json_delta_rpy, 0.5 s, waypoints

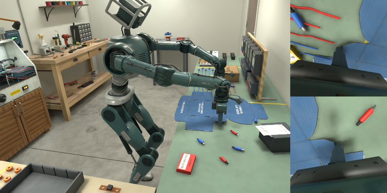R 581 -237 18, 0 0 -100, 0 -100 0, 0. L 581 141 19, 0 0 -100, 0 -100 0, 0. Base. Camera 515 -1283 607, -28 88 -39, 96 27 -8

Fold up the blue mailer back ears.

{"right": {"position": {"x": 0.2, "y": 33.6, "z": 35.3}, "rotation": {"roll": 14.0, "pitch": -0.2, "yaw": -0.2}}, "left": {"position": {"x": -1.0, "y": -34.7, "z": 34.3}, "rotation": {"roll": -14.1, "pitch": -0.1, "yaw": 0.0}}, "base": {"forward": 0.1, "left": 0.1, "turn_left": 0.0}}
